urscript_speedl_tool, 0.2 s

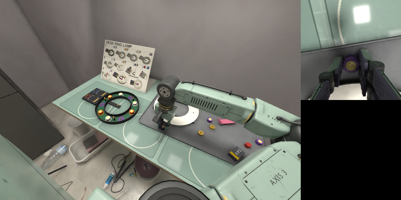R 66 494 337, 0 100 0, -79 0 61, 24. Base. Head 28 43. Camera 521, 0 68 73, 100 0 0

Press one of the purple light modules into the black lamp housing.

speedl(in_tool([0.001, 0.000, -0.009, 0.00, 0.00, 0.00]), a=5)
rq_move(225)
set_base([0.000, 0.000, 0.00])
set_head([0.00, 0.00])
